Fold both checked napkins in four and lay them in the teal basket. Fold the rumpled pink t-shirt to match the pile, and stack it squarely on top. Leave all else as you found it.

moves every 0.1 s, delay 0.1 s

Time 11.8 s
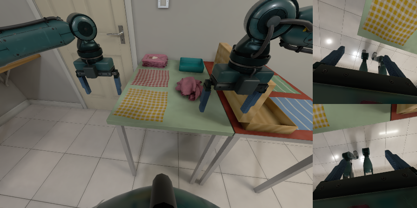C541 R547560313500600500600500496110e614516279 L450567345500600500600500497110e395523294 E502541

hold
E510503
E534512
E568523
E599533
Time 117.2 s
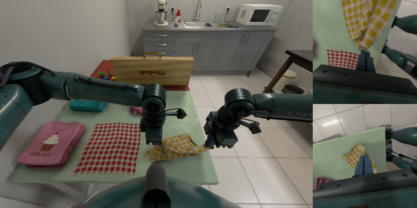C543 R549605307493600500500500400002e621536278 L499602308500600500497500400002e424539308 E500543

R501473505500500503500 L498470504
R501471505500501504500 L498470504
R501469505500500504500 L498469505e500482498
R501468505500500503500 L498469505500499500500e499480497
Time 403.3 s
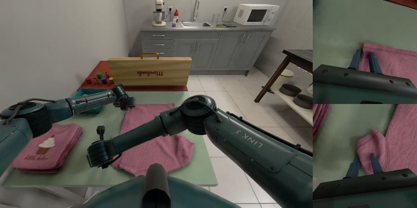C543 R444633310473587541584500555029e528558303 L457633385500587550600500501020e414562301 E500543

R501500501500500500495 L502502500500500500495
R501500502500500500495 L502502500
R501500501500500500495 L501502500500499500496
R501500501500500500495 L502501499
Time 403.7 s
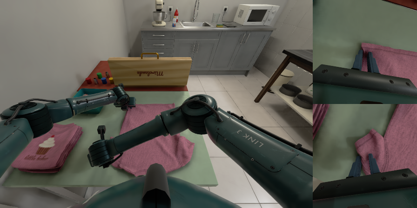C543 R445633311473587540583500555019e529558303 L458633386500586550600500501011e414563301 E500543

R501500501500500500495 L501501499499500501497
R501499501500500500495 L501501500
R501499501500500500496 L501500500500500500497
R501499501500500500497
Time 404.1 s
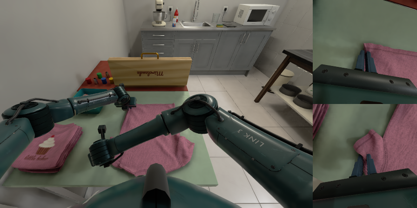C543 R445633311473587540583500555010e529558303 L458633385499587550600500501003e415562301 E500543

R501499501500500500497
hold
R501500500500500500497
L500501500500500500505
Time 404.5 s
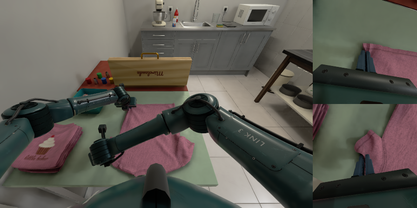C543 R445633311473587541583500555004e530557303 L459633385500587550600500501002e415562301 E500543

hold
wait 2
R500500500500500500505
hold
hold
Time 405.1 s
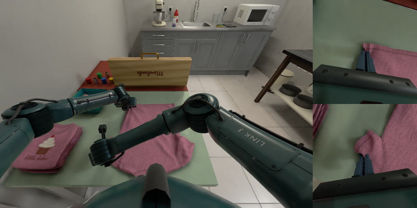C543 R446633311473587541583500555004e530557303 L459633385500586550600500501002e415563301 E500543

hold
R501495500499502501500 L500498501500500501500
R503490501498503503500 L501496501
R505486501497504504500 L503494500501500502500
R507484500497505504500 L503493500501500502500
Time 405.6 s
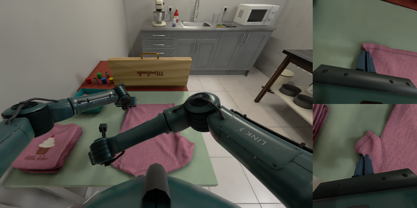C543 R446631311472587540584502554004e531557304 L459632385499587550600501501002e415562301 E500543

R509483500497506504500 L504492500501500503500
R511482500496507505500 L505492500
R514482501496507505500 L506492500501500503500
R516482500496507506500 L507492501501500503500e505492504
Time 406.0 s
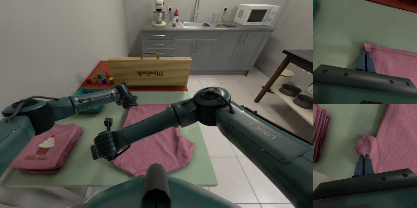C543 R450624311470588538588510546004e537554307 L460629385496586551600504501002e416561302 E500543

R518483500496507506500 L508492500501501503500
R520484501496508506500 L509493500501501503500
R522486501496508506500 L509494500501500503500
R524488500495508507500 L510495500501500504500
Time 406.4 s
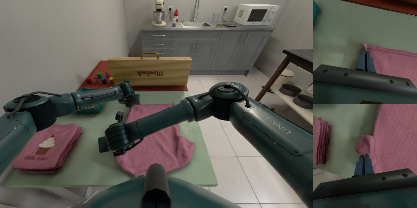C543 R457616311466587536591520536004e548552309 L464626385493585553600508500002e418558303 E500543

R526491499495508507500 L511496500501500504500
R527494499495508506500 L511497500501500503500
R527498500495509506500 L512498500502500503500
R527501501495509507500 L511499500502500504500
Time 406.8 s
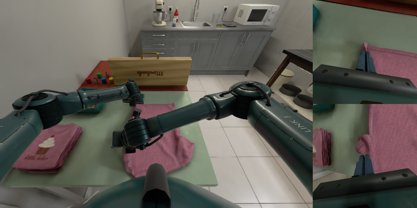C543 R468612311462586534592531523004e562552310 L468624385488583554599513501002e422558305 E500543

R526504500495508507500 L511501500501500504500
R526507499495508506500 L510502500501500503500
R524510500496508506500 L510504500501500503500
R522512500496508506500 L509505500501500503500
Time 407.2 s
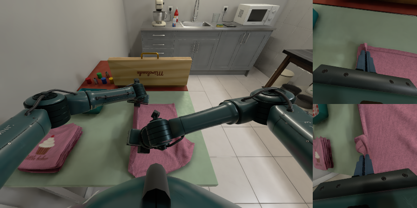C543 R479613311458585532590542509004e577555307 L473624385484582556598518501002e427558306 E500543

R519514500496507506500 L509506500501501503500
R517515500496507506500 L507507500501501503500
R515517500496507505500 L506507500501500503500
R513516500496507505500 L505507500501500503500
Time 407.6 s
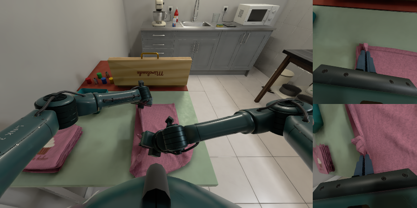C543 R488619311454583532587550496004e588561301 L476627385481580557597523501002e432560307 E500543

R510515500496506505500 L504506500501500502500
R508515500497505504500 L503506500501500502500
R506514500497505503500 L503506500501500502500
R505512500498504503500 L502505499
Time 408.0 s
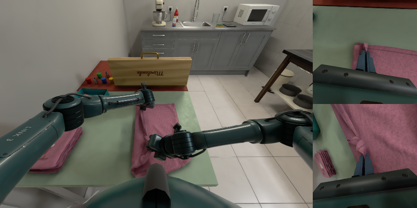C543 R492626311451581532582555486004e594566296 L478629385478578558597526501002e436562306 E500543

R503507500499502502500 L501503499500500501500
L500501500
hold
hold
